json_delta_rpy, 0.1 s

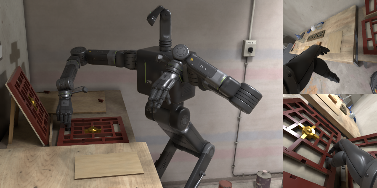R 469 -218 873, 5 6 -100, 58 81 8, 1, tips 15 37 124, 16 61 125, 7 45 62, -11 43 55, -22 42 50. L 338 254 1081, 0 0 -100, -100 0 0, 96, tips 15 12 123, 21 -106 124, 4 -106 125, -13 -107 122, -28 -104 102. Base. Camera 1240 1021 1497, -69 -66 -30, -70 72 2

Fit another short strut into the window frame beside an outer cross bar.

{"right": {"position": {"x": 0.3, "y": -0.2, "z": 0.1}, "grip": 0.03, "thumb": {"thumb_x": 0.2, "thumb_y": -1.1, "thumb_z": 0.1}, "index": {"index_x": -0.1, "index_y": 2.0, "index_z": -0.4}}}
